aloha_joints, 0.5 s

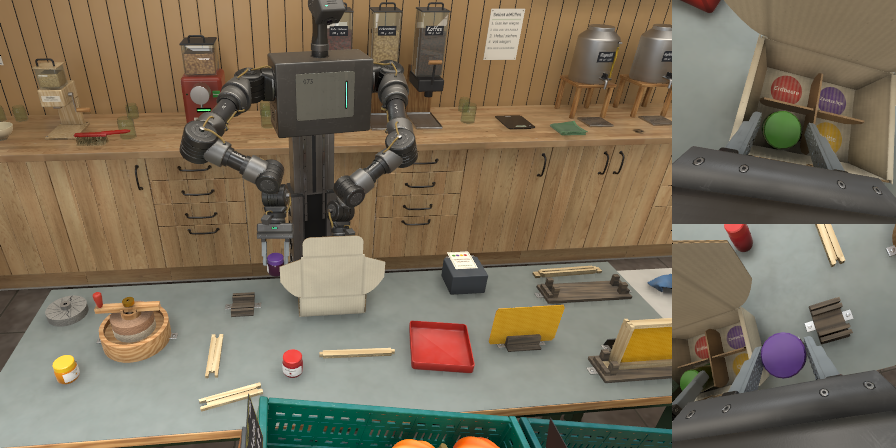R joints 79 35 -110 106 -61 -45 -10, 555 -271 998, 48 -12 -87, -24 -97 0, 55. L joints 69 -7 -110 66 -48 -40 -33, 586 -57 931, 53 -8 -85, -16 -99 0, 62. Torso joints 937. Base. Camera 1848 -440 1910, -83 23 -51, 26 96 1
[1.207, -0.114, -1.923, 1.151, -0.839, -0.701, -0.582, 0.56, 1.383, 0.618, -1.923, 1.842, -1.070, -0.783, -0.176, 0.50, 0.937, 0.000, 0.000, 0.000]

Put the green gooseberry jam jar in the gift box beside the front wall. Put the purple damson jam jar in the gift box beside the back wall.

[1.320, 0.098, -1.919, 1.424, -0.882, -0.686, -0.554, 0.56, 1.382, 0.357, -1.876, 1.501, -1.030, -0.661, -0.315, 0.41, 0.936, 0.000, 0.000, 0.000]
